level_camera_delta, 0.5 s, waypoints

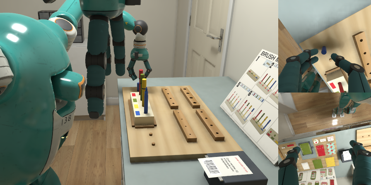R -44 120 336, 0 100 0, 4 0 100, 126, tips 0 -75 146, 12 74 147, -12 74 147. L 7 400 1194, 0 100 0, 91 0 -42, 33, tips 0 25 145, 12 -25 147, -12 -24 147. Base. Camera 493, 1 37 93, 100 -1 0

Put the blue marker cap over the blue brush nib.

R500500500 L500517499500500500489t500495500i500506500m500505500 B500500500
